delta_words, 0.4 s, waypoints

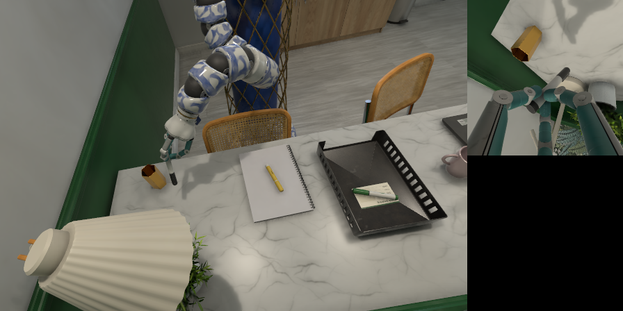R -278 535 387, -56 75 -35, 54 2 -84, 9, tips 0 -14 146, 5 3 141, -15 9 146. Camera 748, -11 82 56, 99 13 0

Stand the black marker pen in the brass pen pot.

R left 124 up 18 away 29 tipaway 20 ccw 24 tipleft 11 close 9t499511494i499499499m512486491
